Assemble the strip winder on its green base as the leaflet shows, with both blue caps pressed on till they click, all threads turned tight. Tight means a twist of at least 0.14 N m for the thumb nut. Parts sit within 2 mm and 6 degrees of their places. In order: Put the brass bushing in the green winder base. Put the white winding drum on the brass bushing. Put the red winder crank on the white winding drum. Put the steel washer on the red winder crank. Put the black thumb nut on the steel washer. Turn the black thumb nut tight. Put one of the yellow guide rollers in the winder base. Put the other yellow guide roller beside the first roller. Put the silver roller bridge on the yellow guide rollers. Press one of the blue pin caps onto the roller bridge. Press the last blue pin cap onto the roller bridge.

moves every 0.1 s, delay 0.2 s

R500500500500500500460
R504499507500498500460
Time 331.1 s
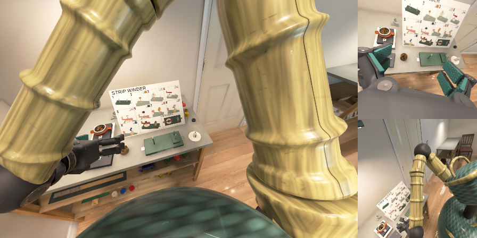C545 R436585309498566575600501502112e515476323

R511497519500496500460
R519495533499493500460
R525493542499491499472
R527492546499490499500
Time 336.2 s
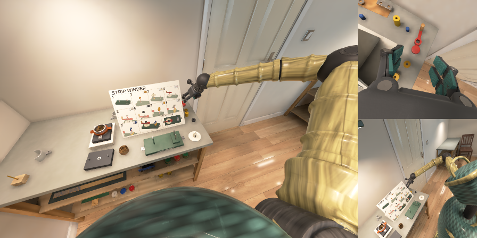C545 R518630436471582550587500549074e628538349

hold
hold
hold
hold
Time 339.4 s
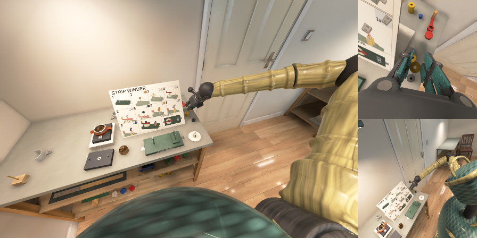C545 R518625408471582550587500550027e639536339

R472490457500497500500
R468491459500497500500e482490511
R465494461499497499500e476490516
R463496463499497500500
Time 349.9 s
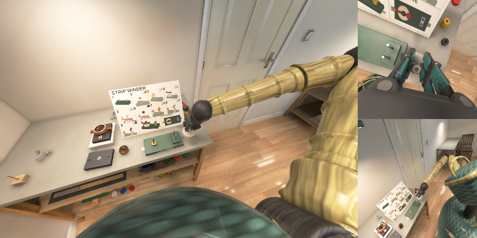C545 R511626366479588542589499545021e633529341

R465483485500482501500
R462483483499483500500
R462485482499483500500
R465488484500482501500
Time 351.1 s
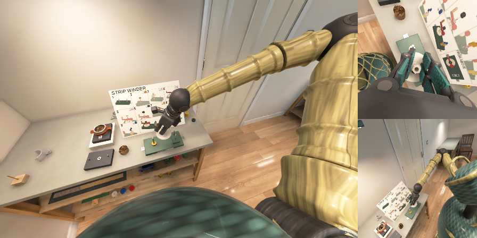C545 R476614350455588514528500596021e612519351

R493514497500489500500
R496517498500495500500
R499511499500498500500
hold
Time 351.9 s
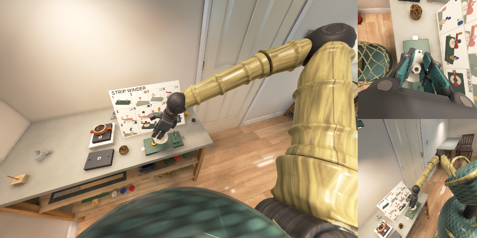C545 R472621348453588504507500600021e609524355

R480499505
R474500506500499500500
R474501506
R483503505
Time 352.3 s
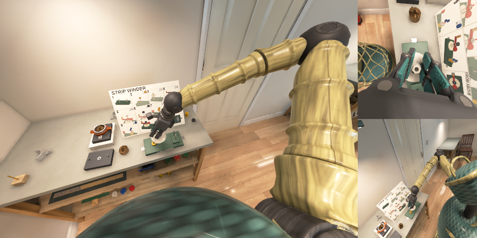C545 R466621349454589503507500600021e601523358

R492506502
R497508500
R499507500
hold
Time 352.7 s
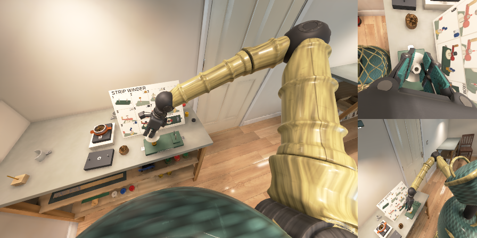C545 R460623351453588503506500600021e595524361

hold
hold
hold
R500510500
R500521499
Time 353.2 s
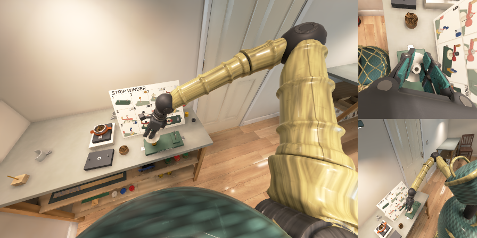C545 R460625351453588503507500600021e595524361

R500526499
R500526500
R500521500e496515507
R500515499
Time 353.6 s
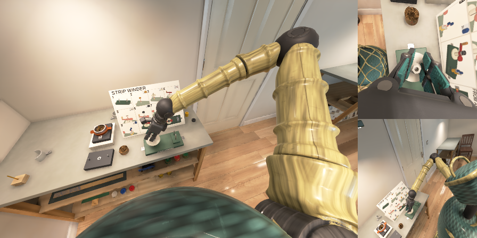C545 R460634351453588503506500600021e592529364

R500507500
hold
hold
R500501500500500500525
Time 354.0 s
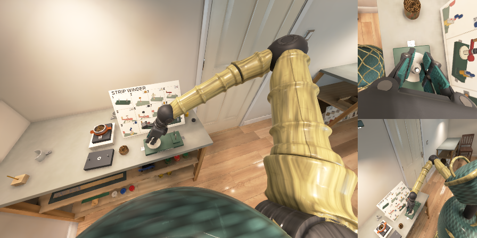C545 R460639351453588503507500600021e592532365

hold
hold
hold
hold
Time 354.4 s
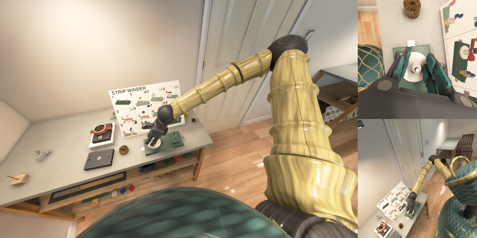C545 R460639351453588503507500600046e592533365

hold
R499486500
R501471501
R509463506500501500500
R519463514500503500500
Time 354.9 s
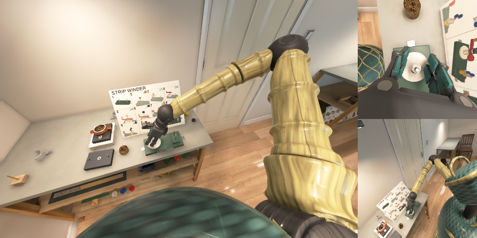C545 R460635351453588503507500600046e593529363

R530474524500505501500e542496480
R538487530500506501500e548507480
R541495534500506501500e546512480
R540496536501506500500e543511480
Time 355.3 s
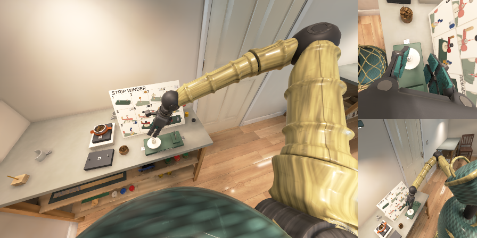C545 R470622359453588506512500599046e611526355

R538497536501505500500
R537497537500505500500
R537498539500505500500
R536498540501505500500
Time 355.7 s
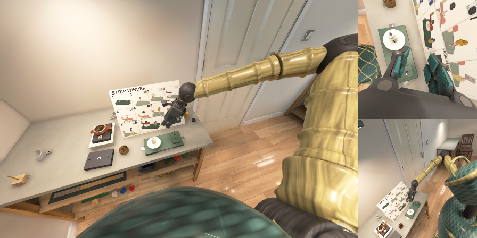C545 R485620373452587510519499598046e624530348

R535497540501504500500
R535497540501504500500
R533498541501505501500
R530499543501506501500
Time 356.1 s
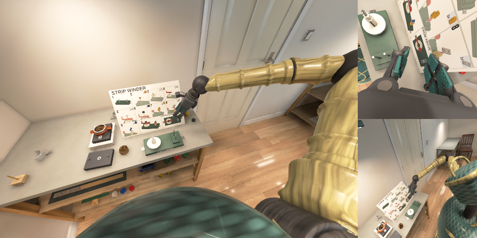C545 R501619390452587514526499597046e636536341

R526501546501507500500
R521502548501509500500
R513505551501512501500
R506508552502514502500
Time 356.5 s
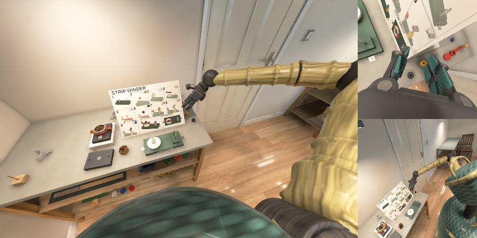C545 R514619409452586518534499594046e641540338

R495511552502515502500
R487512550502517502500e469498525
R478515547503518502500e462496528
R473516544503519502500e456494529
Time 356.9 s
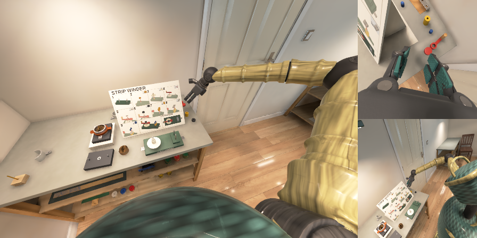C545 R517623435455584529554500584046e631541347

R471518541503518502500
R473519537503517502500
R481520524502512501500
R489518512502506501500
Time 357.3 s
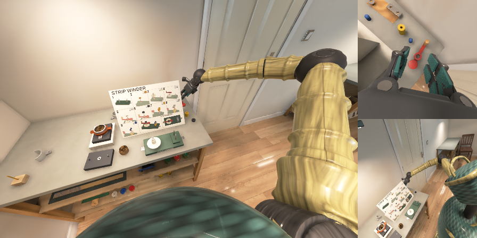C545 R506631454462582542574500567046e612540359

R496512503
hold
hold
hold
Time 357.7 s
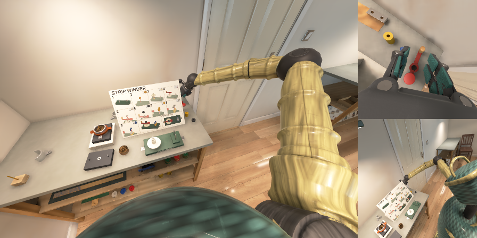C545 R502637459464581546580500561046e607541362

hold
hold
R500507500
R500515500
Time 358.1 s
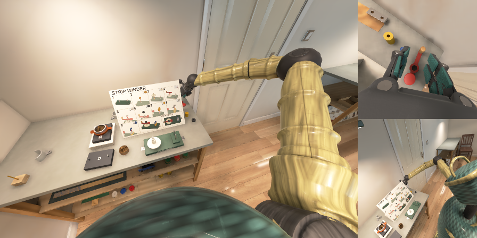C545 R502637459464581547580500561046e607541362

R500520501
R501519501
R501516500
R500511499
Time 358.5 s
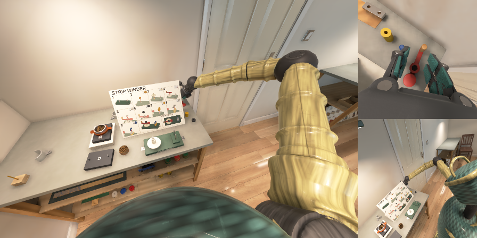C545 R503644459464581547580500561046e606545363

hold
R499502499
hold
hold
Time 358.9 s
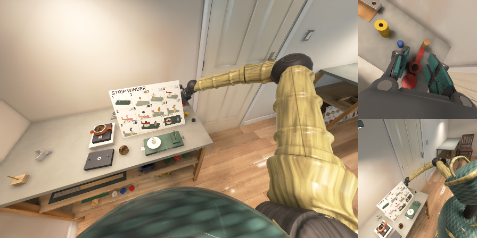C545 R503648459464581547579500561046e605546364

R500499500500501500471
hold
hold
hold
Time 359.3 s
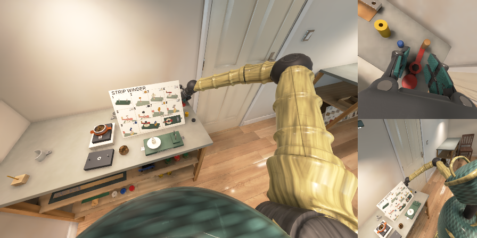C545 R503648459464581547580500560046e605546364

hold
hold
R502488495500499500500
R505476489500497500500
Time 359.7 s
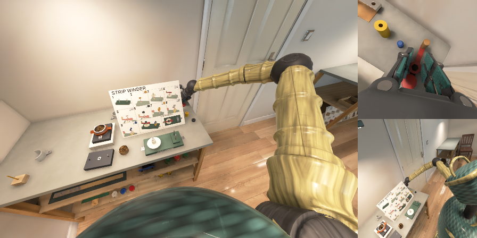C545 R503648459465581547580500560030e605546364

R513470475500495500500
R519473462499492500500
R522475457499491500500
R523477456499490500500
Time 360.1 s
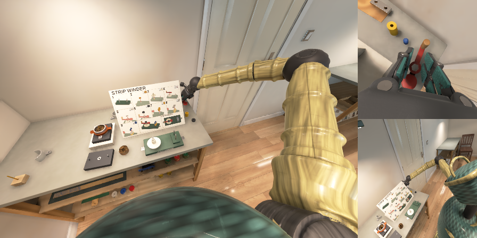C545 R508637449461581545575500566030e616540357

R522478454499489500500
R520479453499489500500
R518480452499489500500
R513481450499487500500
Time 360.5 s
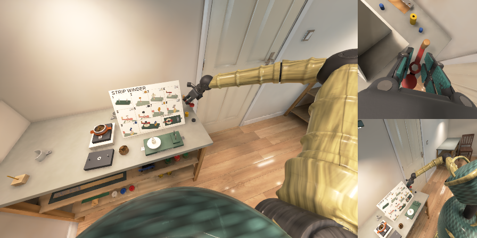C545 R518627430455581539565499576030e635538343

R506482448499485500500
R499483447499484500500
R490486448499483500500
R482489450499482500500
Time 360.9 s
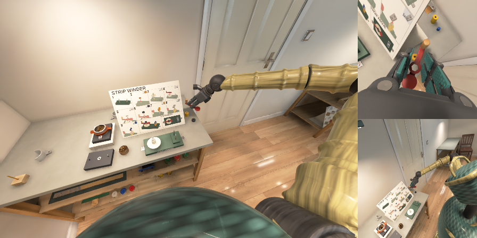C545 R522620407449581529548499588030e649540330

R472493454499481500500e499505503
R465496458499481501500e490502512
R459500462499481501500e481496520
R455501466499481500500e473494527
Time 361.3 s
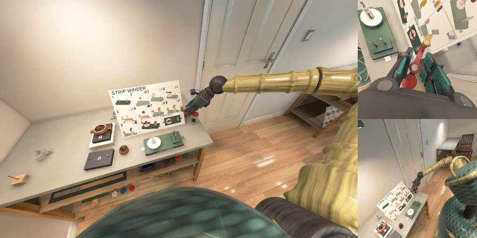C545 R511616387443581514522499597030e650541330

R452502469499482500500
R452503470499483501500
R452504470500483501500
R453505469500483501500
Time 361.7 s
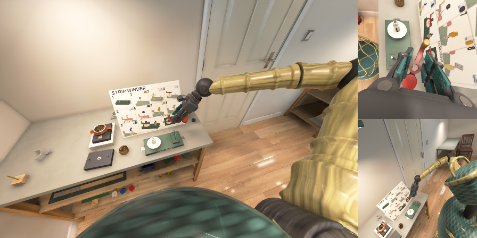C545 R492617373442581498496500600030e636538342

R453505469499483501500
R453506469499482500500
R456508469500483500500
R461511470500485501500
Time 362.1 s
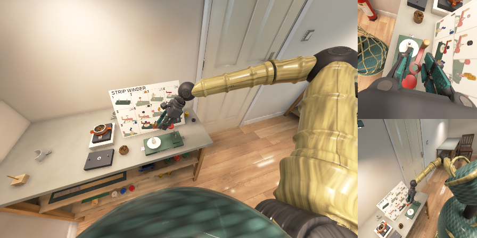C545 R472620359445581482470500595030e618538355

R475516479500490501500
R490519490500495501500
R498513497
hold
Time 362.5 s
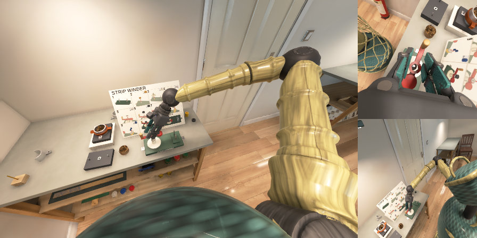C545 R461626350448581474455500590030e605542363

hold
hold
R498501498504500496500
R497503496508500493500
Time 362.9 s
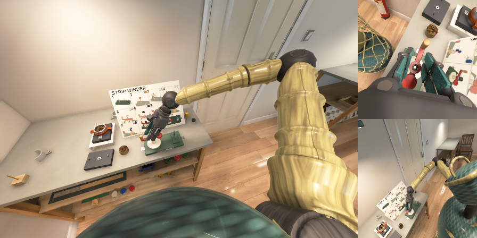C545 R461628350447581474455500590030e605543363

R496503496506500494500
R498502498
R502501502
hold
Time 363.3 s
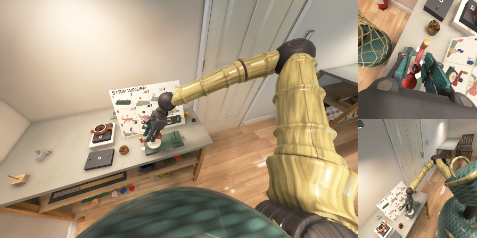C545 R460629349453586480455496589030e598535364

R501501501499500501500
R500501501499500501500
R501501501497500503500
R501501501495500504500
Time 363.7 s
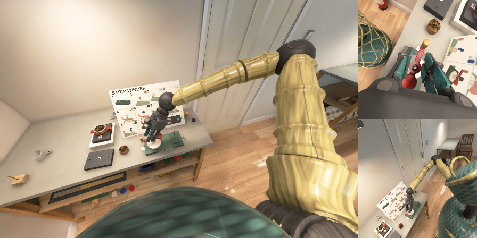C545 R461629350452585479455497589030e600536364

R500501500496500504500
R500501500497500503500
hold
hold
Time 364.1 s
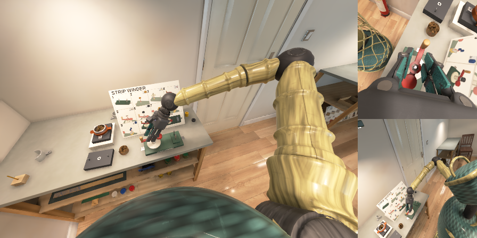C545 R461630350448581474455500589030e604543364

hold
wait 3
R499499499
hold
hold
